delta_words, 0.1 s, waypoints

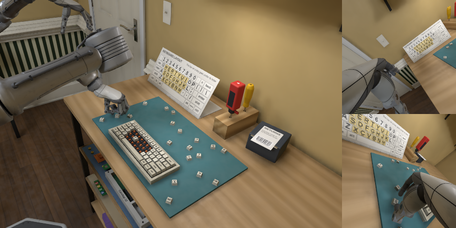R -198 650 896, 5 100 0, 99 -5 -12, 12, tips 16 30 122, 18 71 124, 7 47 80, -11 44 71. L -398 381 1150, 0 100 0, -80 0 -60, 104, tips 9 10 133, 25 -112 135, 7 -113 135, -11 -113 131. Base. Camera 675, 3 58 81, 100 -5 0

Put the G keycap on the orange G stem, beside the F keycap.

R left 1 down 13 tipaway 0 close 6t501505500i501495500m500500500r500500500 L right 0 tipaway 0 B500500500
